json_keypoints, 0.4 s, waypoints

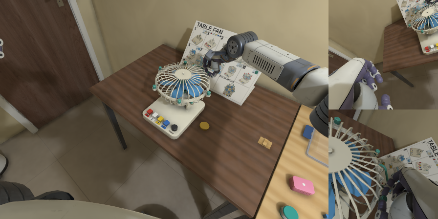R 740 1 172, 1 1 -100, 80 60 1, 3, tips 18 34 106, 19 58 108, 7 45 63, -10 43 57, -22 42 51. L 278 449 428, 0 0 -100, -100 0 0, 14, tips 17 -26 106, 17 -68 108, 6 -43 74, -10 -40 66, -21 -39 60. Base. Head 17 50. Camera 121 22 633, 61 18 -77, 29 -96 0
{"right": {"points": [738.6, 0.2, 292.2, 731.0, -6.0, 172.0, 749.4, 7.7, 172.4], "thumb": [17.5, 33.6, 105.8], "index": [19.1, 58.0, 107.8], "middle": [6.7, 45.1, 63.1], "ring": [-10.1, 42.6, 56.5], "little": [-21.8, 41.6, 51.1]}, "left": {"points": [277.9, 449.3, 547.9, 261.1, 449.5, 427.9, 295.2, 449.5, 428.0], "thumb": [17.3, -26.4, 106.4], "index": [17.1, -67.7, 108.0], "middle": [6.0, -43.1, 74.0], "ring": [-9.7, -40.5, 65.8], "little": [-21.4, -38.9, 59.6]}, "base": [0.0, 0.0, 0.000], "head": [0.293, 0.881]}

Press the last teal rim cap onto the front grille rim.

{"right": {"points": [739.7, 0.9, 294.0, 732.3, -5.1, 173.9, 748.6, 7.1, 174.0], "thumb": [19.3, 47.6, 98.8], "index": [21.6, 42.1, 98.7], "middle": [6.7, 45.3, 62.8], "ring": [-10.0, 43.6, 55.4], "little": [-21.4, 41.6, 50.9]}, "left": {"points": [280.1, 449.6, 547.3, 262.9, 449.8, 427.3, 297.5, 449.8, 427.4], "thumb": [17.3, -26.3, 106.4], "index": [17.1, -67.4, 108.0], "middle": [6.0, -43.2, 74.2], "ring": [-9.8, -41.0, 65.2], "little": [-21.2, -38.9, 59.7]}, "base": [0.0, 0.1, 0.000]}
